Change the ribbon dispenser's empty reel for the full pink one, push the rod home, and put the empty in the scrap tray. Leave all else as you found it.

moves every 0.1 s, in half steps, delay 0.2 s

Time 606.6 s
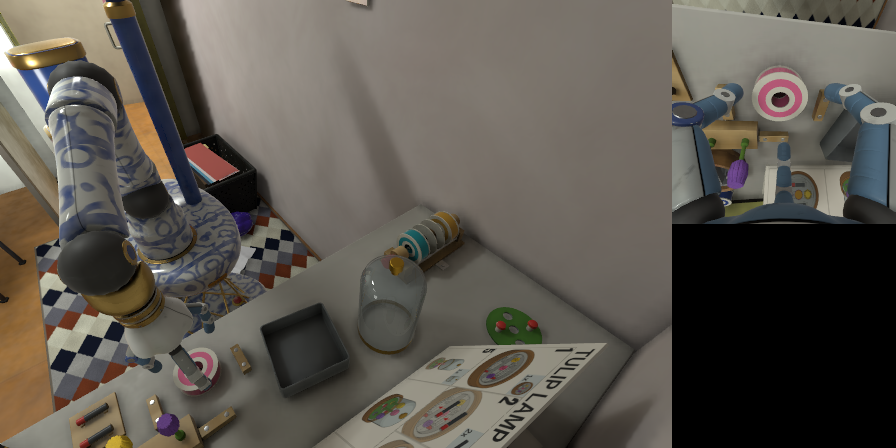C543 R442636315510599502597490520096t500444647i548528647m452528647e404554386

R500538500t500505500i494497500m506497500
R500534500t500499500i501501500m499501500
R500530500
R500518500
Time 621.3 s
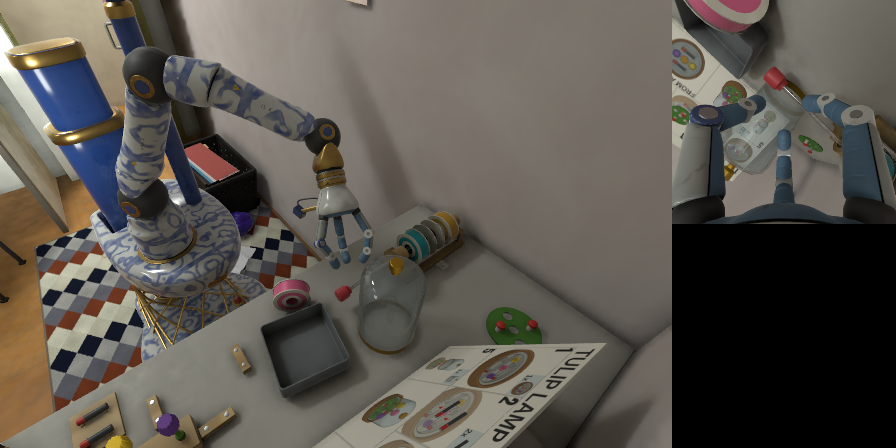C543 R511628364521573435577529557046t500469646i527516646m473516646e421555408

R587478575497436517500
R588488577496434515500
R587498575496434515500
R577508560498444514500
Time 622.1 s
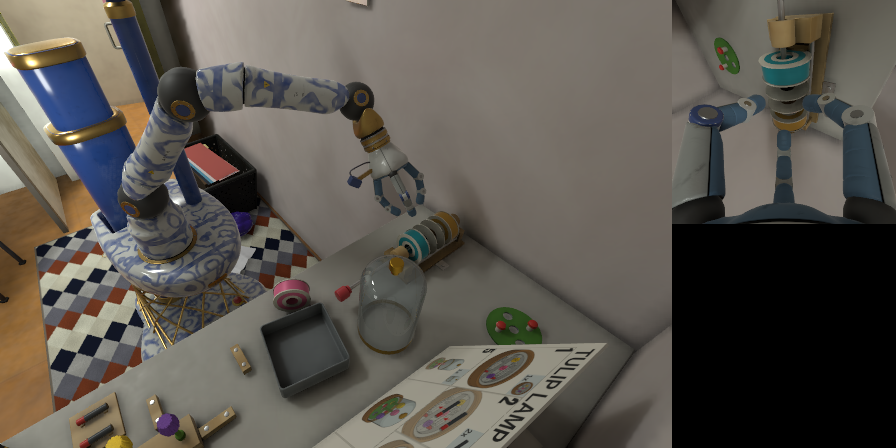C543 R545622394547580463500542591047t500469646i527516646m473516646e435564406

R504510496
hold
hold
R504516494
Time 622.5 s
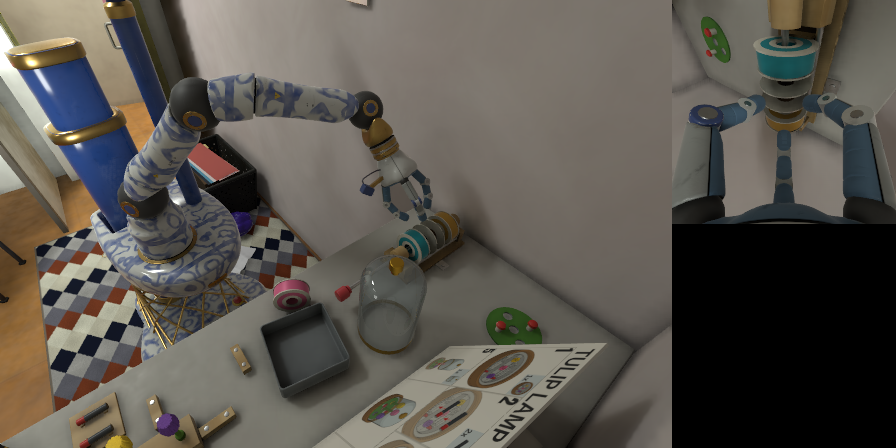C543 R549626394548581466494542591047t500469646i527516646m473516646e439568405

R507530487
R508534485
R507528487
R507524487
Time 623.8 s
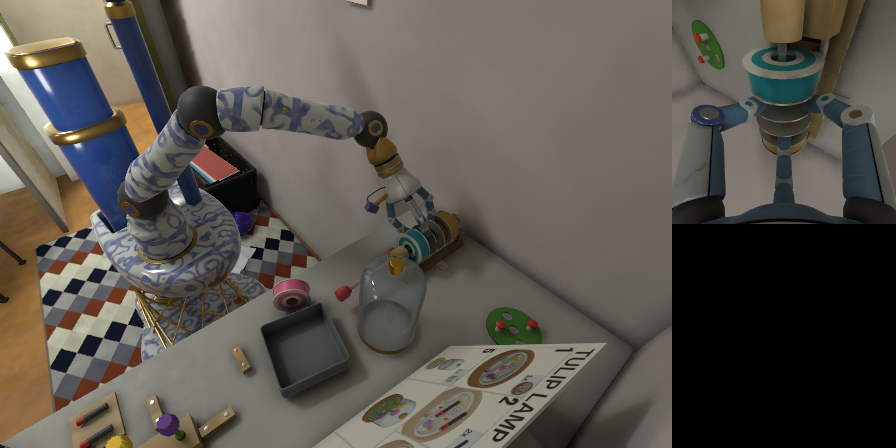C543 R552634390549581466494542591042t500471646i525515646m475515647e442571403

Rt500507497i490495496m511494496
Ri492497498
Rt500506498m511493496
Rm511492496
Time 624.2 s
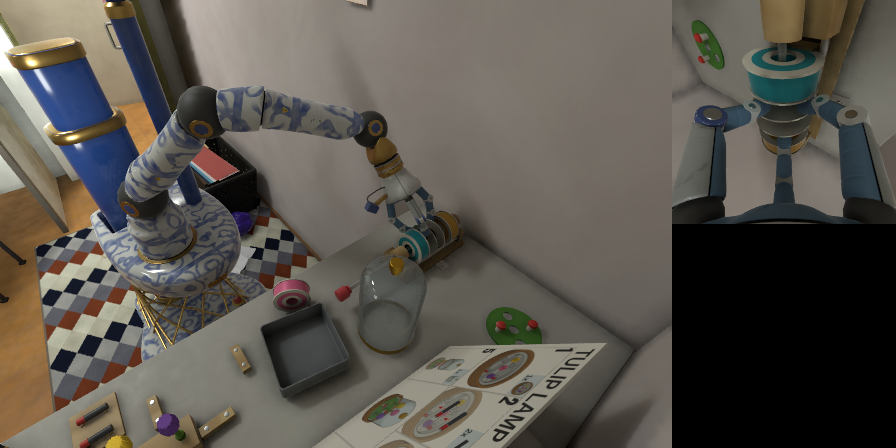C543 R552634390549581466494542591035t500475645i521511645m476514646e442571403

Ri493500498
hold
R500498500
R500480500
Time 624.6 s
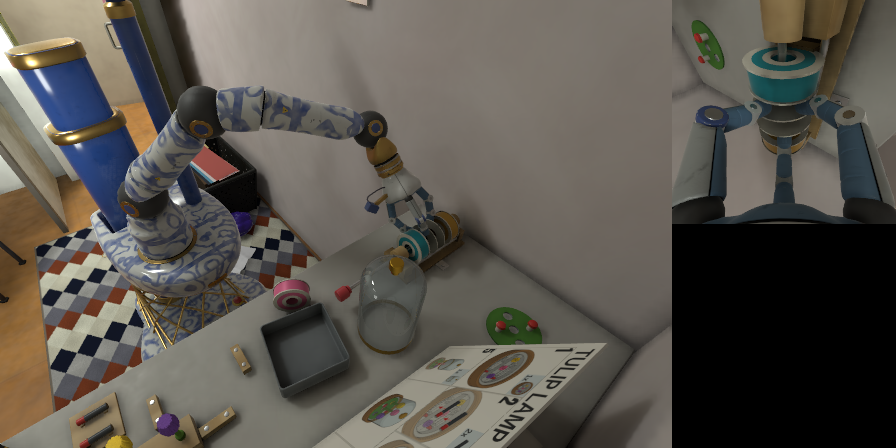C543 R552634390549581466494542591034t500476645i521510645m477514646e442571403

R497458499
R497440499
R497432499t500505499i493501498m511491495
R496434497
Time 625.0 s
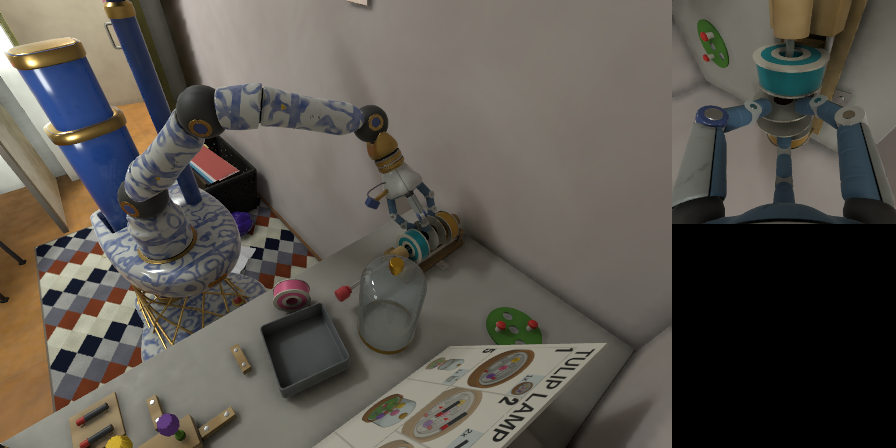C543 R552630390549581466494542591034t500476645i521510645m477514646e441570403

R491438496503500501500i493497497m511494496
R480446488506500504500
R463456476510500506500
R439470459518500513500t500505498i493499498m511493496
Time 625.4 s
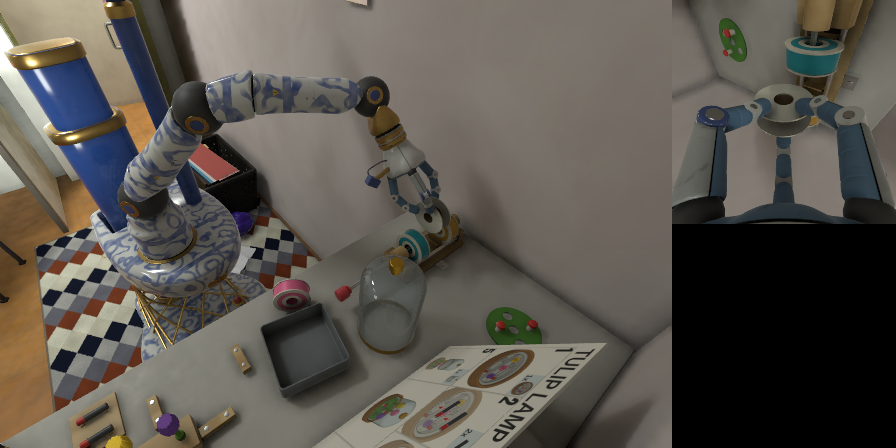C543 R551616389548581467494541591034t500476646i520510645m476513646e440569403

R417482446523500520500
R402488435527500522500i493500498
R397492433530500523500m510492496
R396494431530500523500
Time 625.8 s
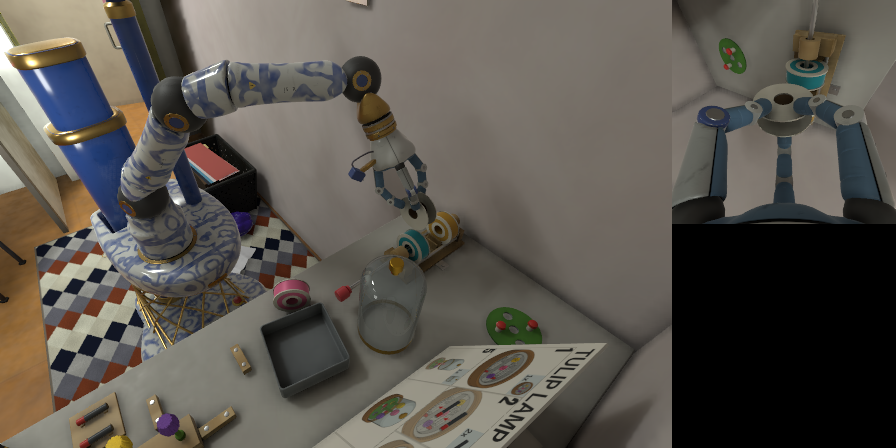C543 R539608382541588477491530595033t500476645i520509645m477514646e432564397

R400496429529502521500
R402498426522506518500
R406500420518508513500
R410502415513512509500
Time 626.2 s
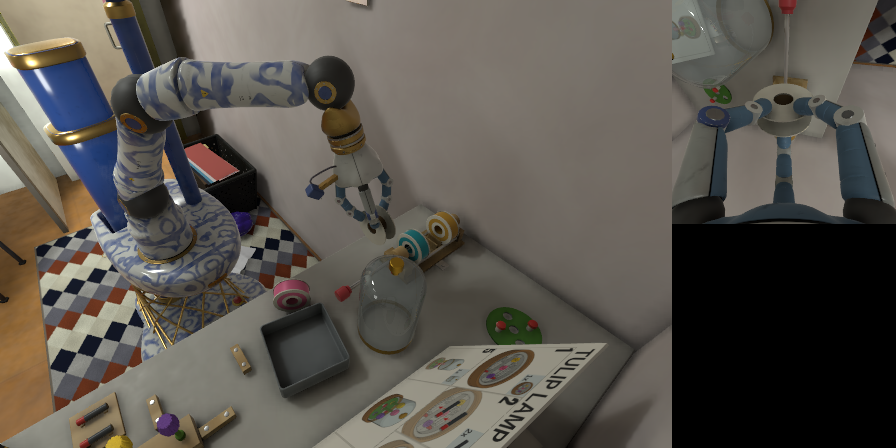C543 R518606369528596495488508599033t500476645i520509645m476514646e422560388

R417506410509516504500i493501498
R422508407503520501500
R425512403499520498500
R428516402499518498500
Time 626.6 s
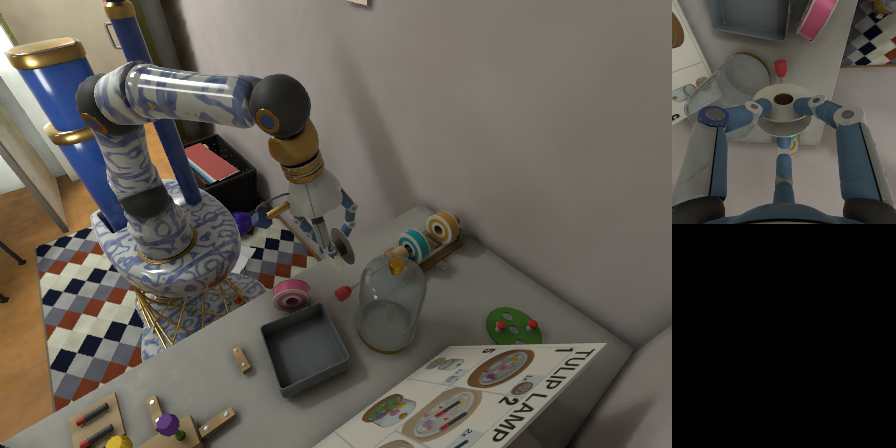C543 R499606351522597503496497600033t500476645i520509645m476514646e412558383

R435524401500516500500i494498498m511494496
R441532400503512501500
R444540401504508504500
R448548401508506507500i493500498
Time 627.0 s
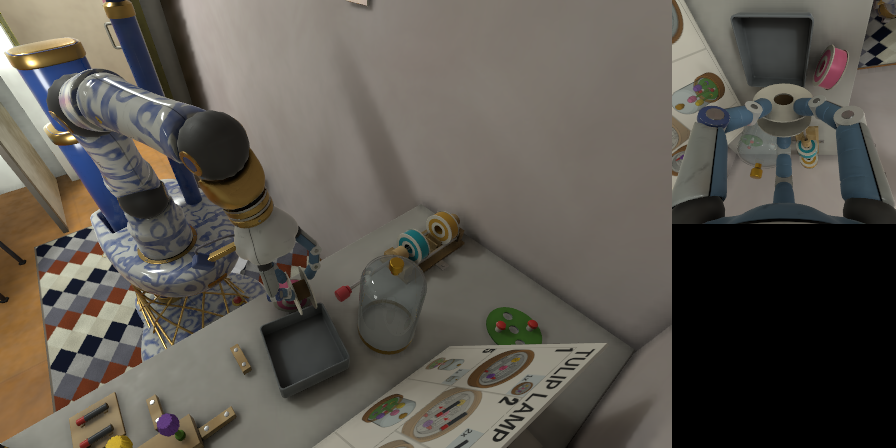C543 R484609331524597501509497600033t500476645i520509645m476514646e405557379

R455554406508502507500
R464566424505500506500m511493496
R473572446504500504500
R486564471
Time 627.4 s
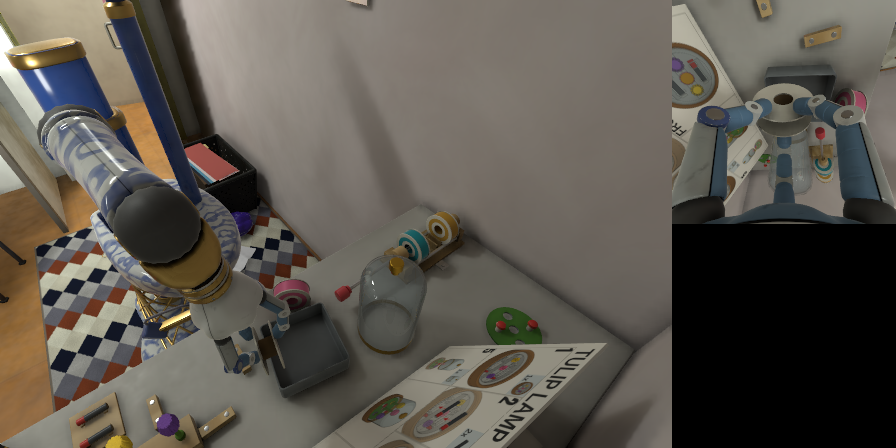C543 R473618310521598505514492599032t500476645i520508645m477514646e405565366

R494552487
R499530498498500501500
hold
Rm510492495
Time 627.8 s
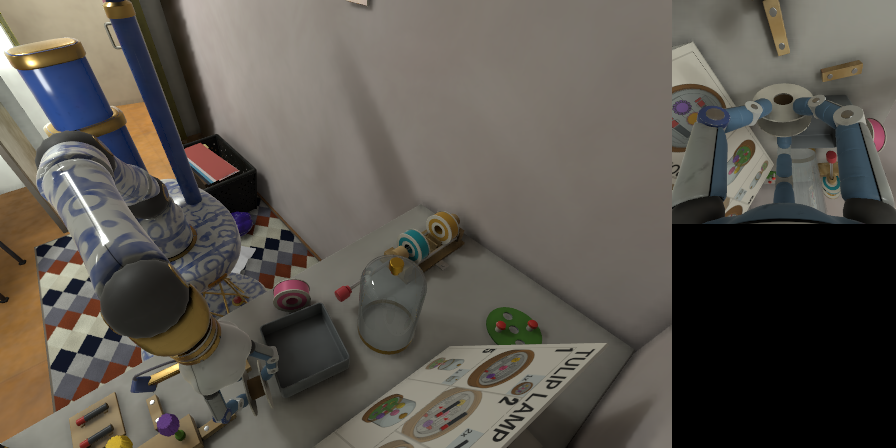C543 R470631303519598507514490599032t500476645i520508645m477514646e405570360

hold
hold
Ri493501498m510493496
hold
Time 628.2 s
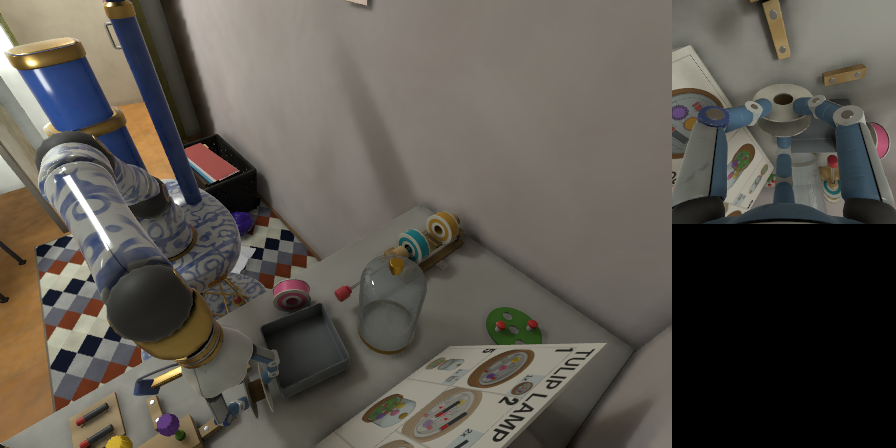C543 R470632302518598507514491599032t500476645i520508645m476513646e405570360

R501502502
hold
hold
hold
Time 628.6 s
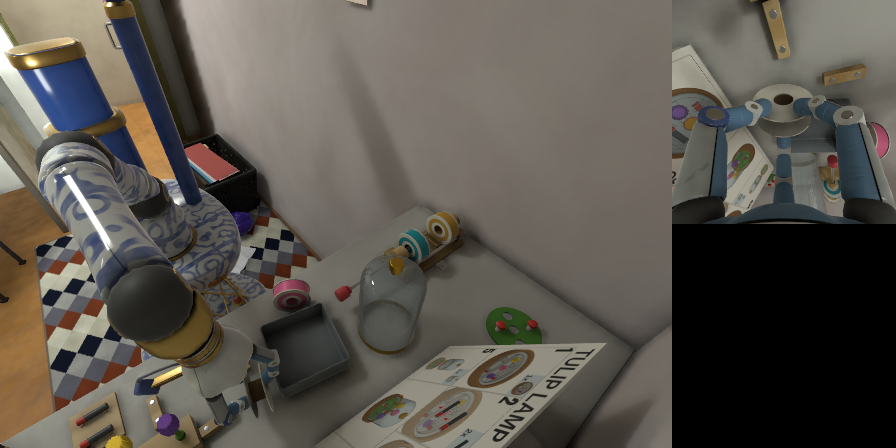C543 R470632302518598507514491599032t500476645i519509645m476513646e405570360

R501510502499500503500
R501518502498500505500
R503520501496500506500
R502518499496500506500t500503499i495500498m508495497
R500512500t500501499i498500499m503498499
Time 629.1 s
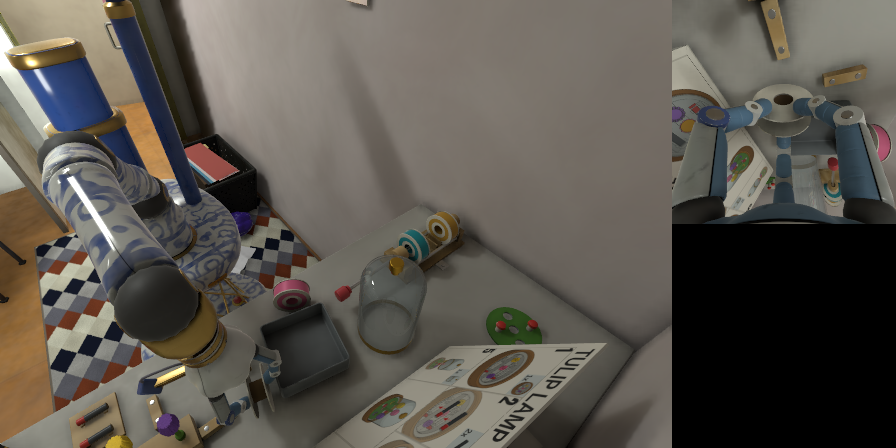C543 R470634303516598506514491599032t500476645i519509645m476513646e406571360

Rt500499500i501500500m499500500
Rt500499500i501501500m499500500
Rt500498500i502502500m499501500
Rt500497500i502502500m499501500
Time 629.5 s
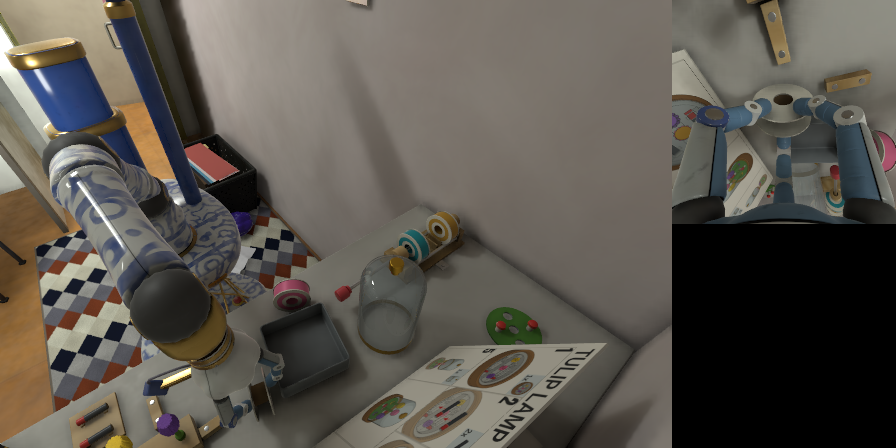C543 R470636303514599505514493599034t500476645i520509644m475514646e407571360

Rt500494501i506505501m496503500
Rt500493501i508506502m495503500
Rt500494501i507506502m497502500
hold
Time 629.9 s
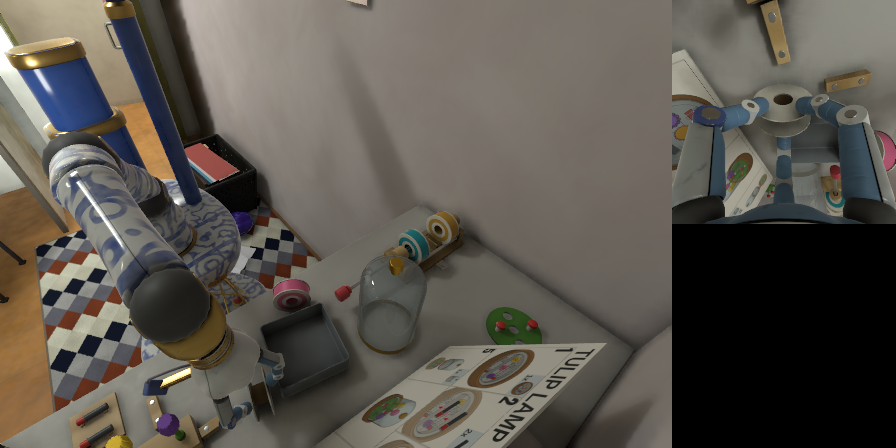C543 R470636303514599505514493599041t500472646i523511645m473516647e407571360

Rt500498500
Ri501501500
Rt500499500i501501500
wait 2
R499480503500504500500
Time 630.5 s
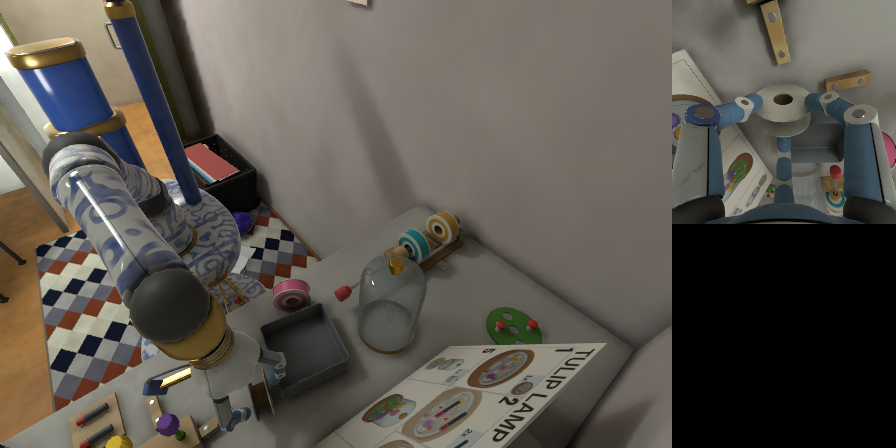C543 R470636303514599505514493599053t500465646i530517647m470518647e407571360

R500458509500510500500
R505450524500524500500
R510458542499542498500
R513470565499566498500
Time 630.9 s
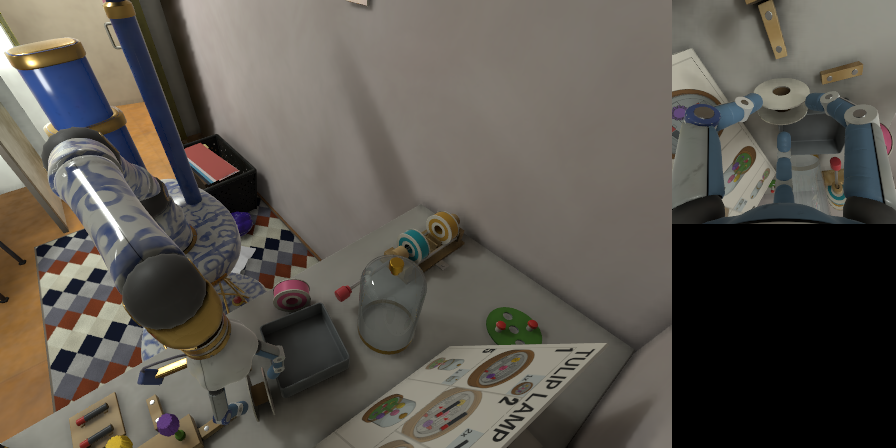C543 R470630304514599504519493598054t500465646i530517647m470518647e407570362

R516482581499584498500
R520488589500592496500
R519490591500594496500
R519490591500594496500
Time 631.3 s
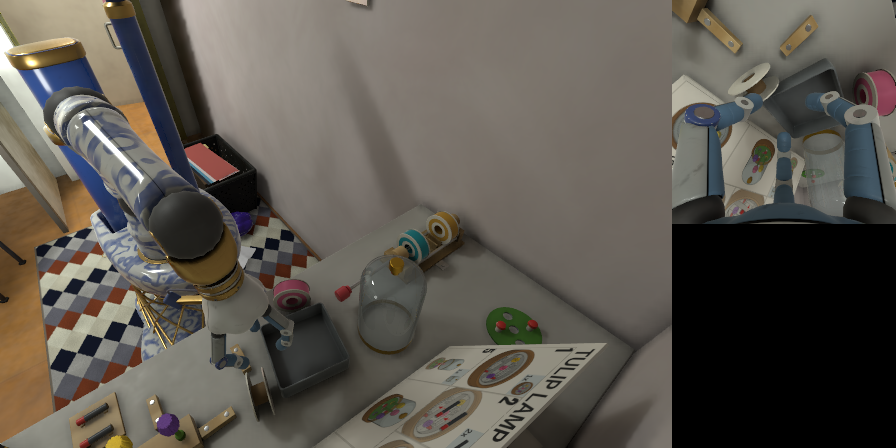C543 R473624318515599495564494576054t500465646i530517647m470518647e405560375

R521490590501594497500
R521490590501594497500
R520494589499592498500
R518500576499582498500
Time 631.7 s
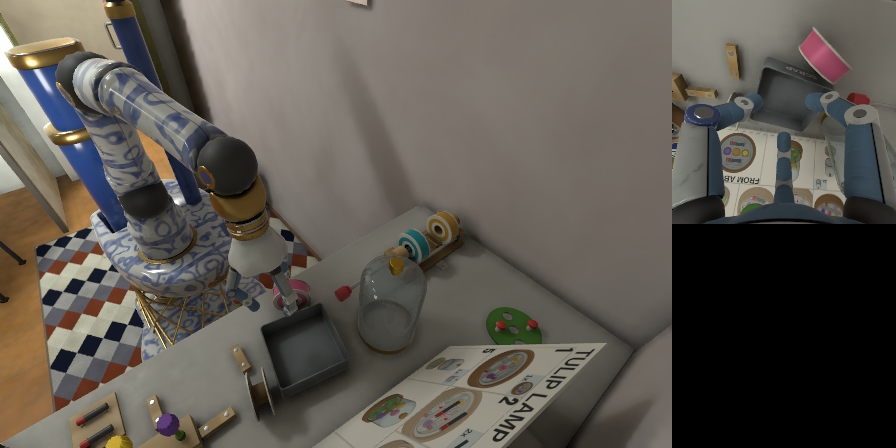C543 R477622337511598486598492518054t500465646i530517647m470518647e404552391

R514508560501566497500
R510524538501542497500
R503536519502520499500
R501528506502508499500
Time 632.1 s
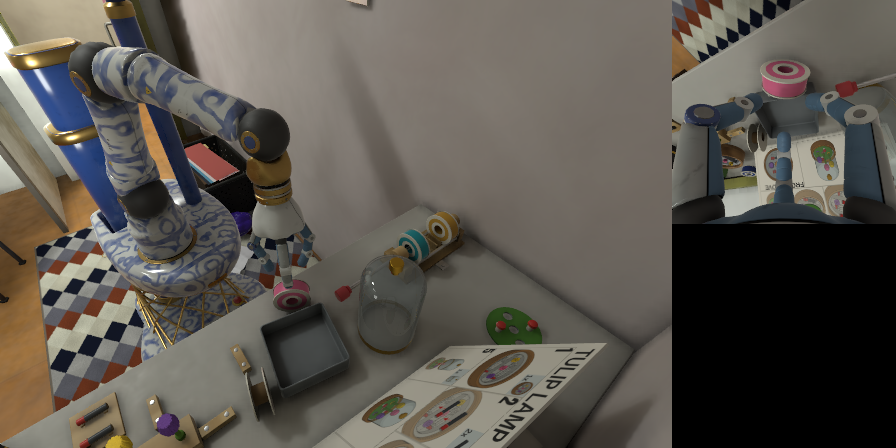C543 R481622351503598481593491466054t500465646i530517647m470518647e406551399

R501512502500502500500
hold
hold
R497516499502496499500
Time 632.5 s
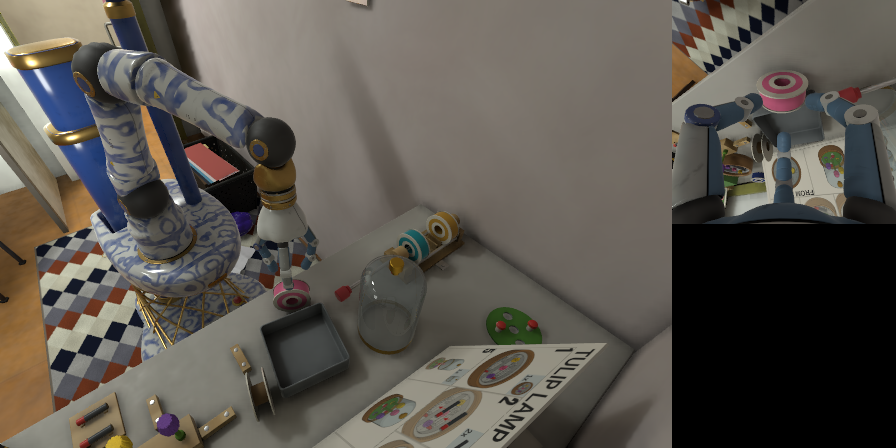C543 R481626353502598481591491460054t500465646i530517647m470518647e407551399

R496532502502494499500t500504500i495497499m505497499
R496538502500494500500t500501500i499499500m501499500
R498532501t500503499i496498499m504497499
R498530501t500499500i501501500m499501500
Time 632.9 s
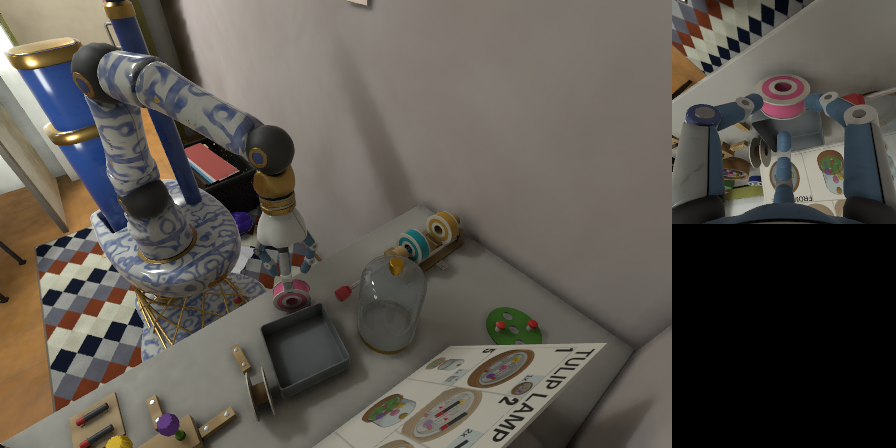C543 R480630353503598482592491463049t500467646i528516646m472516646e407551398

R500526500
R500518500
hold
hold
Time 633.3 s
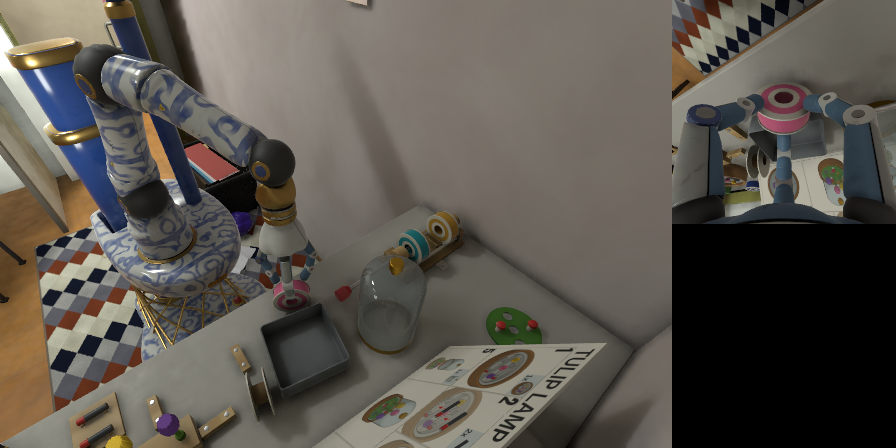C543 R480635353503598481593491464050t500467646i528516646m472517646e408551398

Rt500502500i499499500m502499500
Rt500508500i494496500m506496500
Rt500511500i491494500m509494500
Rt500508500i493496500m507496500
Rt500501499i497499499m503498499
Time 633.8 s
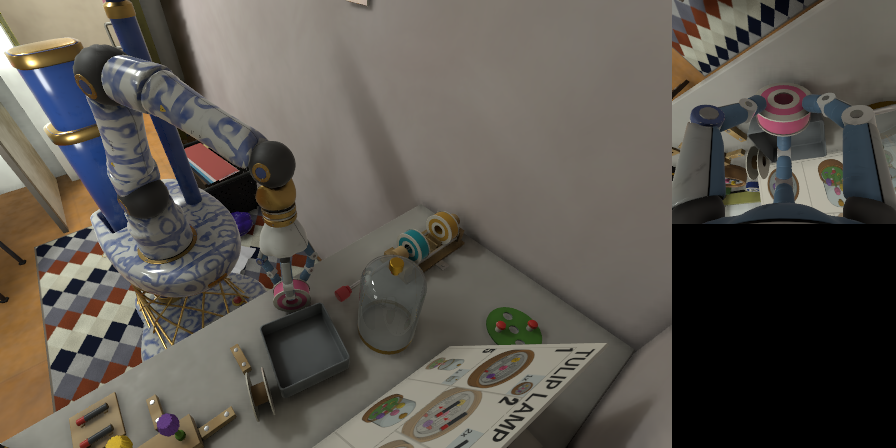C543 R480636353503598481593491464042t500472646i525515646m475515646e408552398

Rt500503497i495498497m508495496
Rt500506497i492496496m511493495
hold
Rt500508498i490496497m511493496
Ri491497497
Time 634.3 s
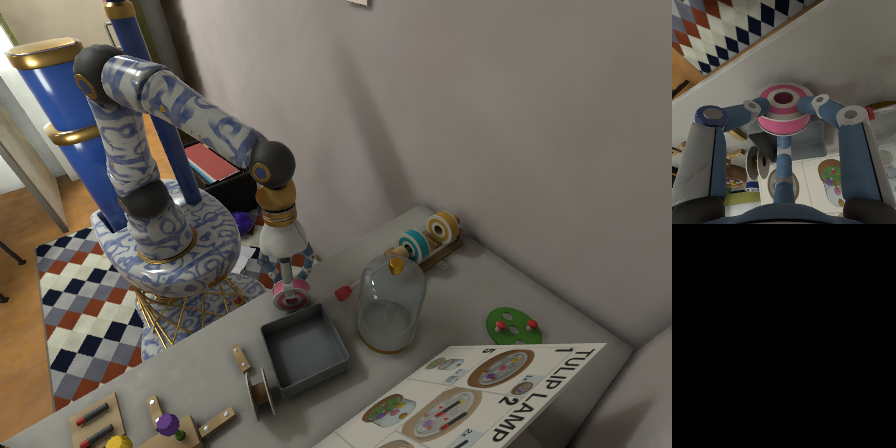C543 R480636353503598481593491464036t500474646i522511645m477514646e408552398

hold
R500498500i492499497
R504478503500496500500m511492495
R510458506498492501500
R528450515492478502500
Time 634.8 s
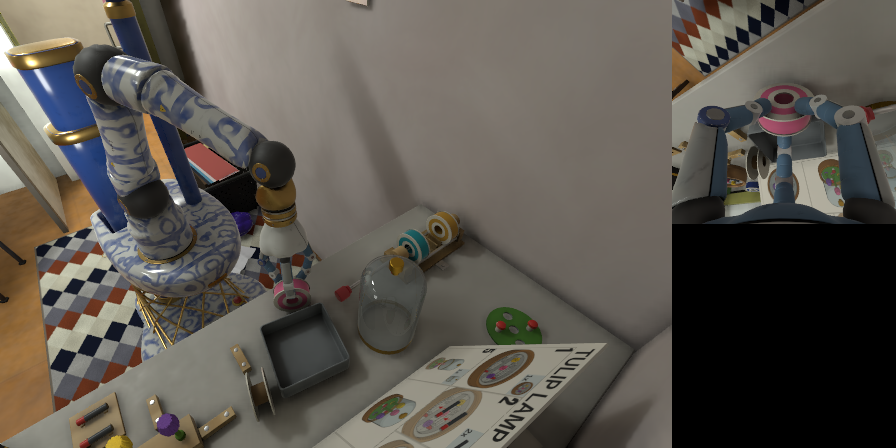C543 R480636353503598481593491464034t500476646i521510645m477514646e408552398

R549452527485460505500
R572460540479442508500
R586468546476432510500i492500498
R594474549474426511500
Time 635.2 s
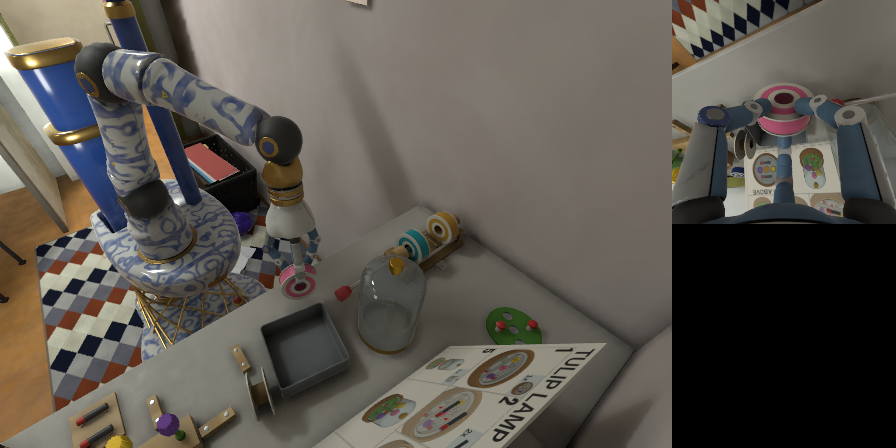C543 R486626356504597477598491480034t500476646i521510645m477514646e408551399

R592474550474424511500e541516497
R592472550473426509500i493497497m511493496
R592472550473426509500
R592474550473424509500
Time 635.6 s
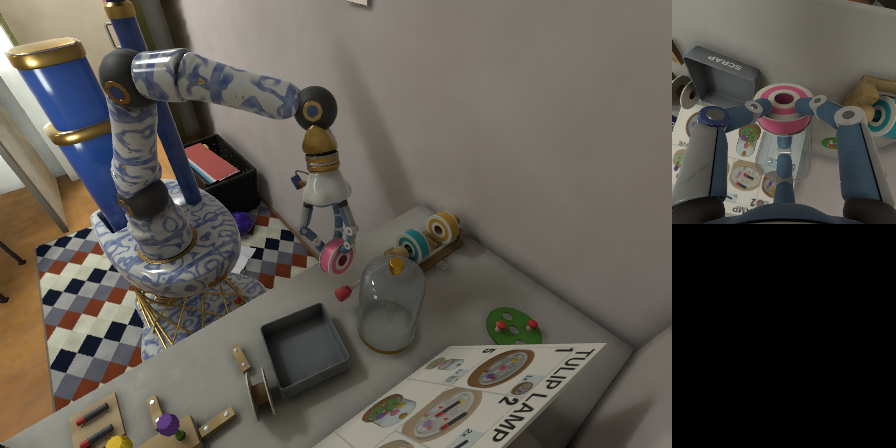C543 R505619366512593464595500533034t500476646i520510645m476514646e417554400

R591474548475424508500
R590472546476426510500
R590472546473426509500
R590476546473426509500
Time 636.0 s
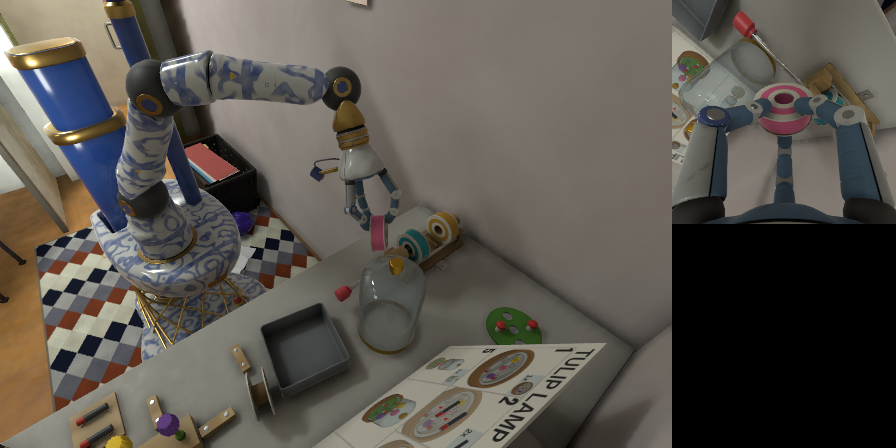C543 R525613376528587458563516576033t500476646i520509645m477515646e426559400

R585482545475430508500i492499498
R571504534480442505500
R551528526486458503500
R530556514492474502500
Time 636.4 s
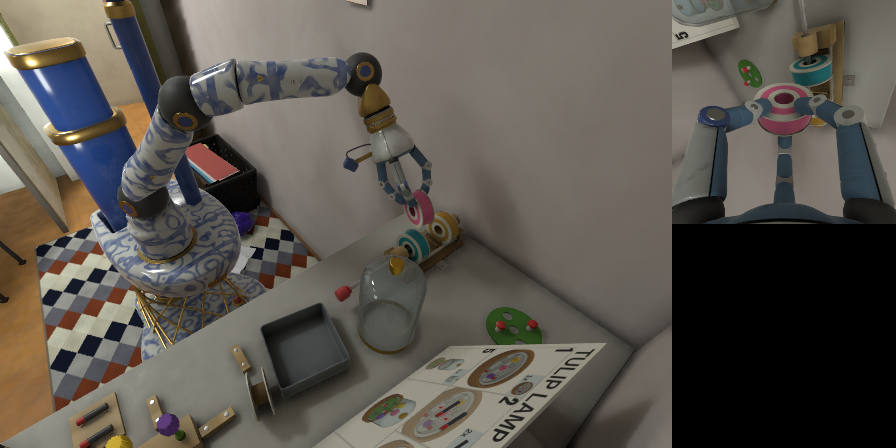C543 R544607386542582462515535592033t500476646i520509645m477515646e437567401

R515578508496486500500
R504576500i492500497m510491495
R500560500
R498536501
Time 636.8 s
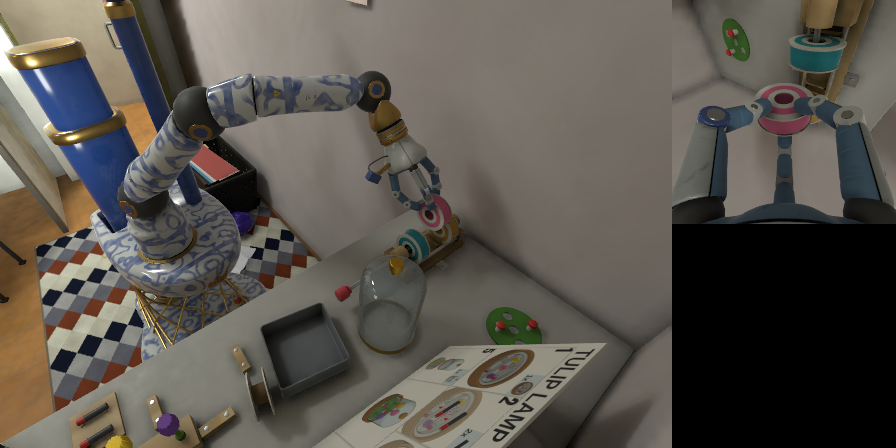C543 R552617390548581466494542591033t500476646i520509645m477515646e441570400

Ri493498497m511493495
hold
hold
R501514502499502503500
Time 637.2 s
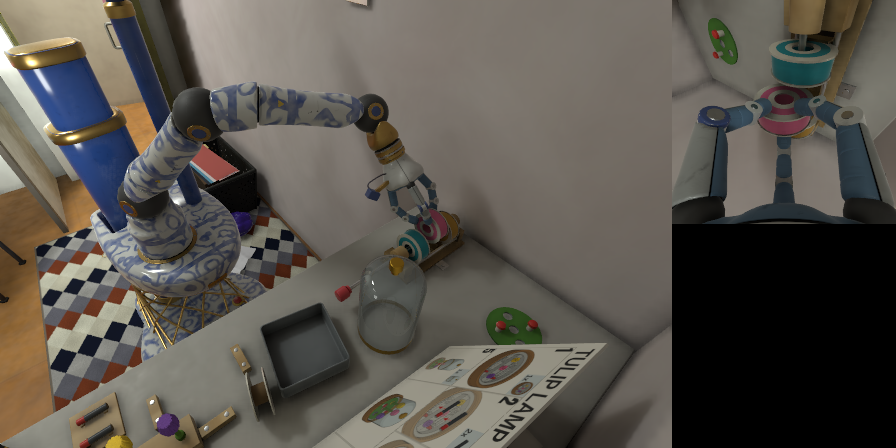C543 R552625390549580466494542590033t500476646i519510645m476514646e441570400

R501526502498506505500
R501532502
R500530500498502501500
R500528500
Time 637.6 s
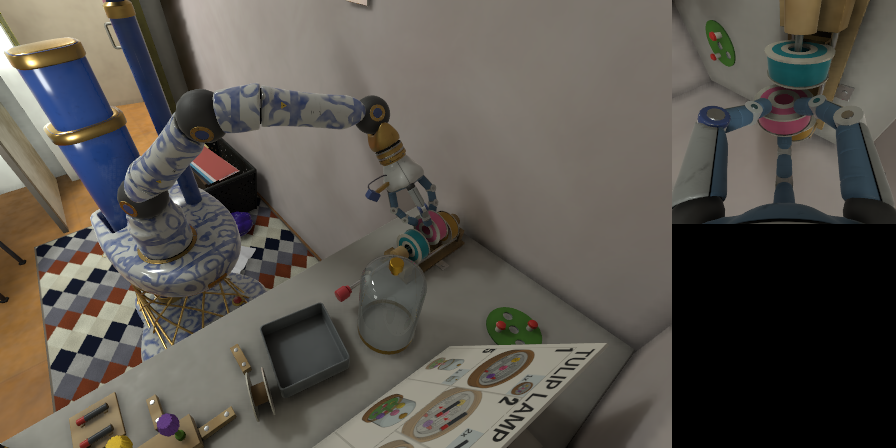C543 R552628390547581464495543590033t500476646i520509645m476514646e442572400

R499526503t500505498i495499498m508495497
R497518499t500502499i498500499m503498499
Rt500499500i501500500m499500500
Rt500499500i501501500m499500500
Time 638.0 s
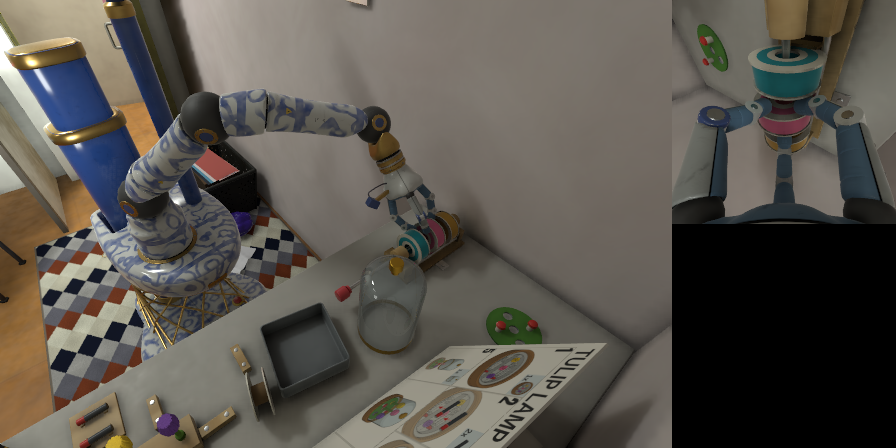C543 R552633390546581463496543590033t500476646i520509645m476515646e443573401

Rt500498500i502501500m499501500
Rt500498500i502502500m499501500
Rt500497500i502502500m498501500
Rt500498500
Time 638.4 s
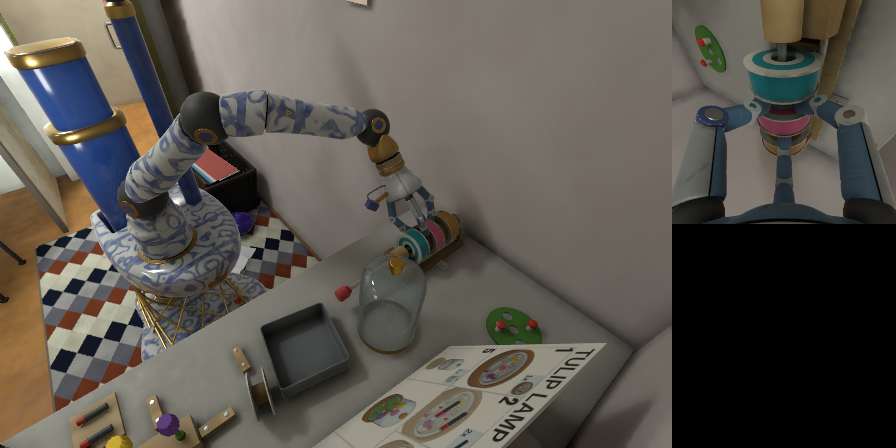C543 R552634390546581463496543590037t500474646i521510645m474515646e443573401

R498498501t500498500i503502501m499500500
R493486508
R485472514500502500500t500498500i502502501m501499500
R476468514500506500500i502502500
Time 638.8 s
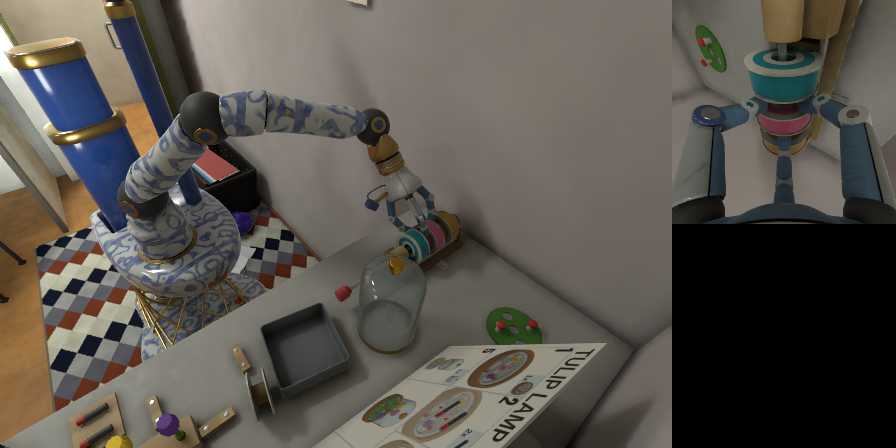C543 R552634390546581463496543590043t500471646i524512645m473516646e443573401

R470472506501512497500t500501501i500502501
R454480489503524492500t500502500i497500500m502498500
R437486473504536489500t500505499i492496498m507496498e453460504
R421496454505550484500t500501500i499500500m501500500e446458505
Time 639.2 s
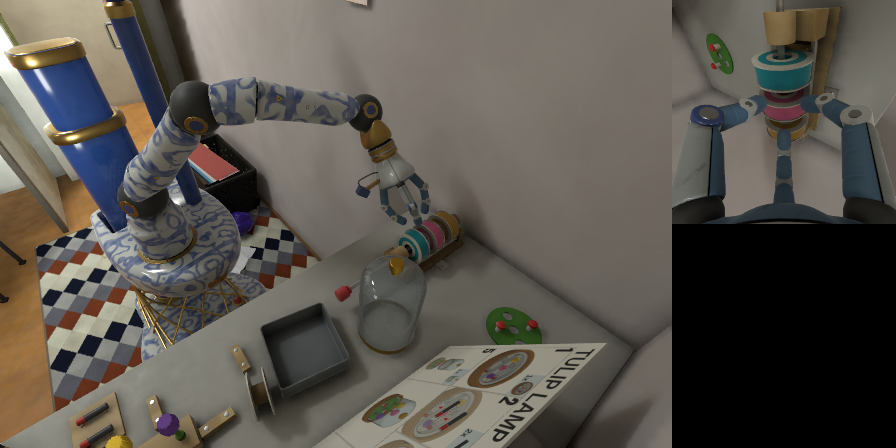C543 R547627392545580461502543590044t500470647i526514646m474515646e439568403

R410506440506560481500t500499501i502501501m499501501e444460508
R403510432507564479500
R402510430508566480500t500499500
R402510430508566480500
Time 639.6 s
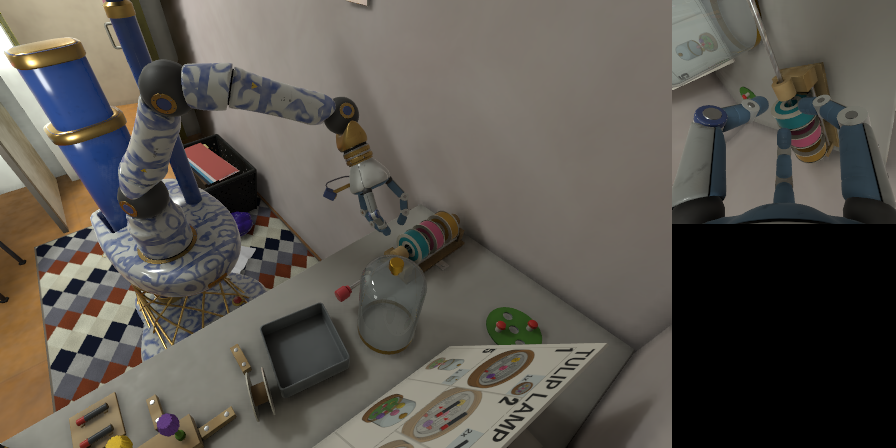C543 R529626381538576448540537584040t500472647i523514646m475514646e428560404

R406510429506566481500
R418514434505558484500
R435520441504548487500
R462526452503530492500
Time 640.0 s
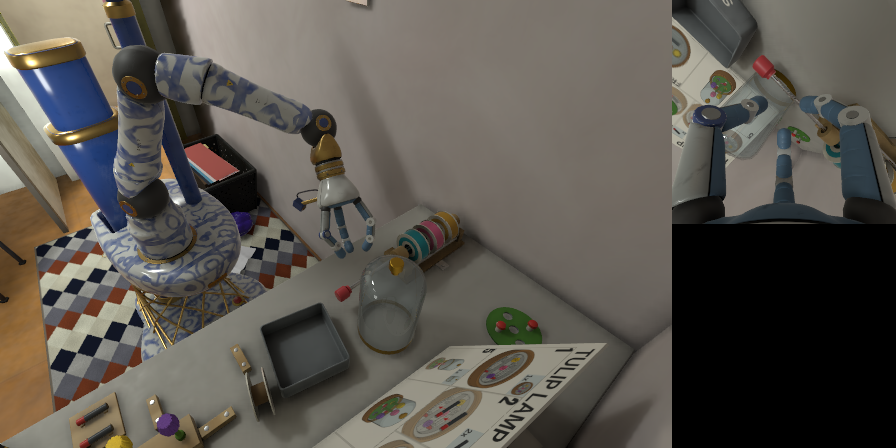C543 R509628366523574437578524557041t500471647i524514647m475515647e419554406

R486528462501514497500
R496522479500506500500
hold
R500502500
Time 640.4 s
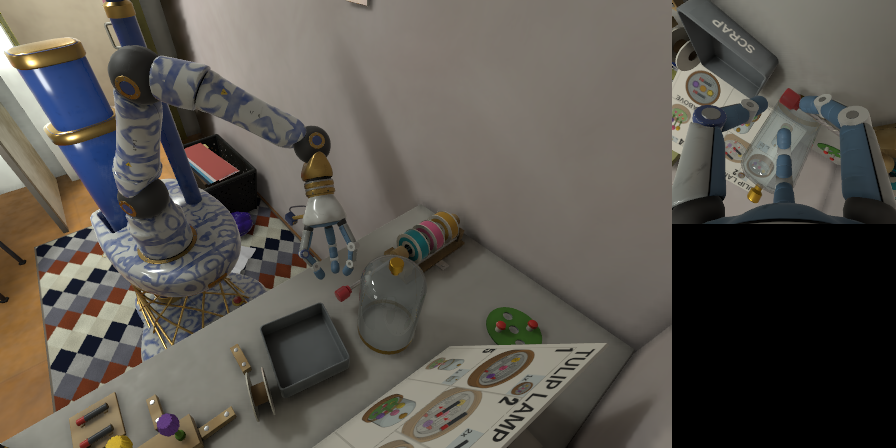C543 R502632357515574435589519542041t500471647i524514647m475515647e418554404

hold
R502504499
R504516489
R507528479500498500500
R508532476
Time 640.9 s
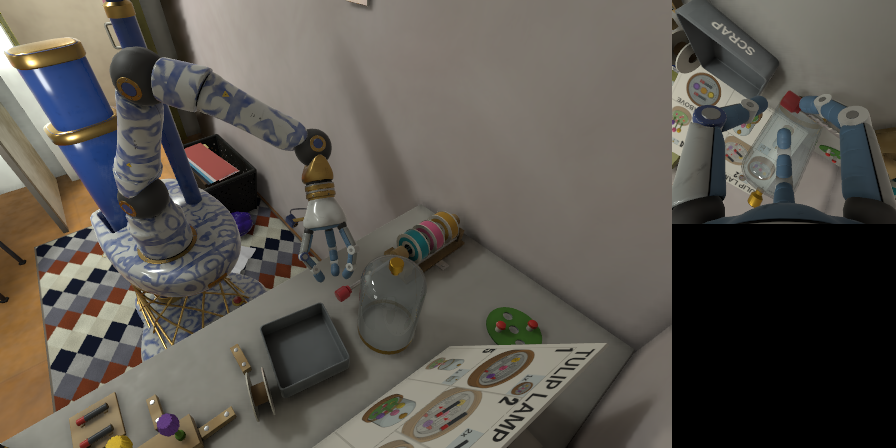C543 R502633357514574435589519541041t500471647i524514647m475515647e418554404

R507528479
R505524479
R503520483
R502512490
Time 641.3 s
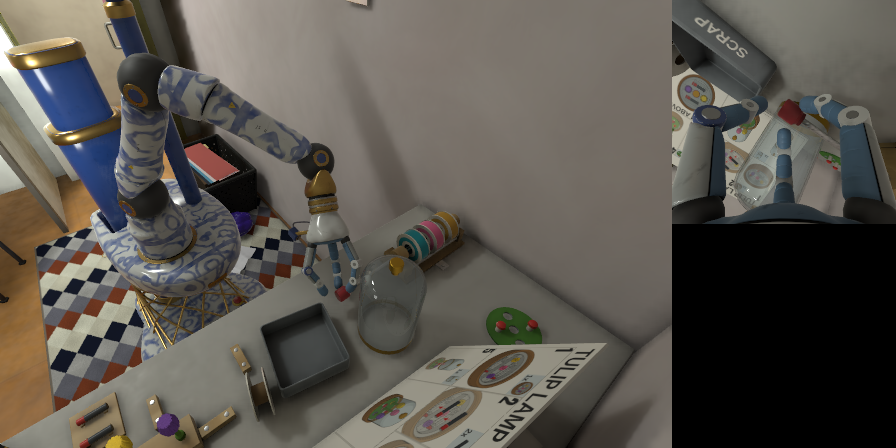C543 R503639352515574435589519542041t500471647i524514647m475515647e422556402

R501506497
hold
Rt500503500i498499500m503498500
Rt500508500i493496500m508495500
Rt500512500i490494500m511493500
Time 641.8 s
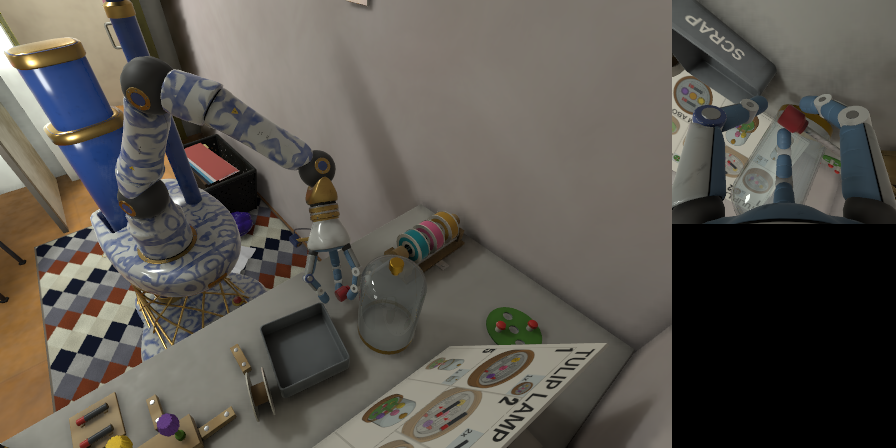C543 R504641350515574435589519542041t500471647i524514647m475515647e423557401

Rt500511500i490494500m510494500
Rt500501499i496498498m504498498
Rt500501497i492496494m508496494
Rt500504496i487493492m513493492
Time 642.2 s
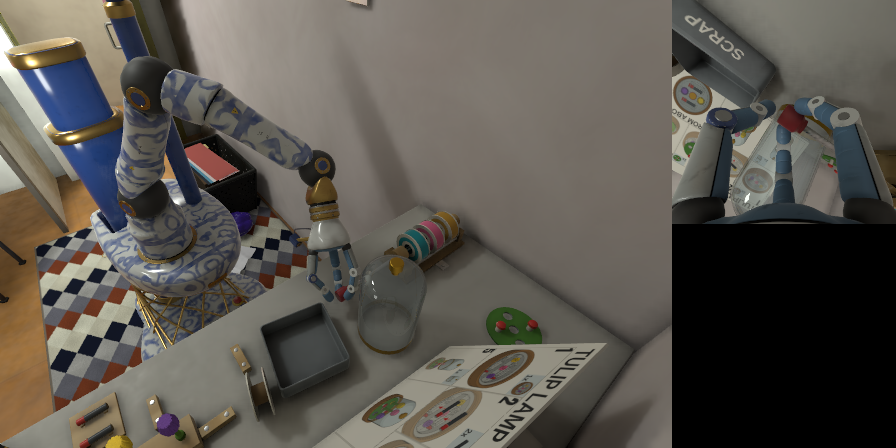C543 R504641350515574435589519542024t500483647i519510648m481510648e423557401

Rt500506497m513494493
hold
Rt500502499
hold
